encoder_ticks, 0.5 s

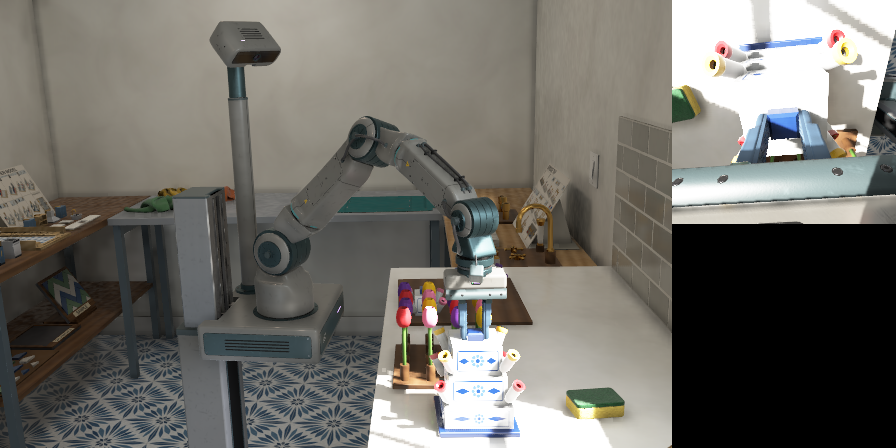R joints 17 40 -32 81 22 66 31, 527 -352 1094, 0 0 -100, -99 -12 0, 30. Torso joints 610. Base. Camera 520 -1629 1608, -19 96 -23, 98 18 -4
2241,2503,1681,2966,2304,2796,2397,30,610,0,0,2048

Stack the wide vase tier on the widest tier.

2241,2504,1681,2964,2303,2797,2398,48,610,0,0,2048
